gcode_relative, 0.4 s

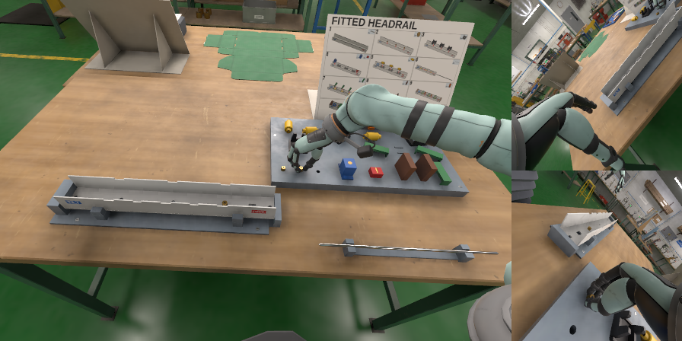R 485 -277 14, -1 0 -100, 34 94 -1, 4, tips 13 31 104, 20 47 106, 5 48 105. L 423 337 132, 0 0 -100, -90 43 0, 81, tips 13 10 103, 18 -89 104, 3 -90 105. Base. Head -18 42. Camera 145 -26 467, 61 -23 -76, -30 -95 4

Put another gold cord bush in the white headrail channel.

T1 G91 G1 X-0.2 Y31.0 Z60.1 A0.0 B0.0 C0.0 S0.0
T1 M100 (index) -0.3 -0.9 -0.6
T1 M100 (middle) 0.1 -1.0 -0.3
